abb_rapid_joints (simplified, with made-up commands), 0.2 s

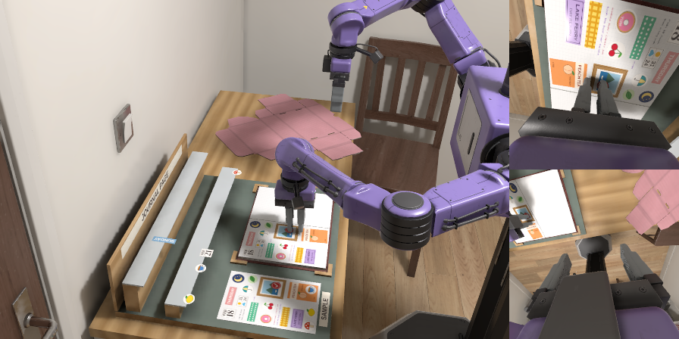R joints 143 24 58 96 106 100 -156, 459 -80 285, 0 0 -100, 0 -100 0, 94. L joints 86 42 88 92 56 107 106, 527 182 48, -7 1 -100, 100 0 -7, 16. Torso joints 726. Base. Camera 455 1256 919, 14 -82 -55, -98 -18 2
T_ROB_R: MoveAbsJ [142.8,24.1,58.0,95.6,105.5,100.4,-156.2], v10, fine, tool0;
T_ROB_R: g_MoveTo 94.0;
T_ROB_L: MoveAbsJ [86.4,41.8,87.7,92.0,55.8,107.0,106.2], v10, fine, tool0;
T_ROB_L: g_MoveTo 16.2;
Set_torso [725.8];
Set_base [0.0,0.0,0.0];

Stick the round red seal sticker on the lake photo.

T_ROB_R: MoveAbsJ [142.8,24.0,58.0,95.5,105.5,100.4,-156.3], v10, fine, tool0;
T_ROB_L: MoveAbsJ [85.9,41.7,87.6,91.7,55.7,106.5,106.2], v20, fine, tool0;
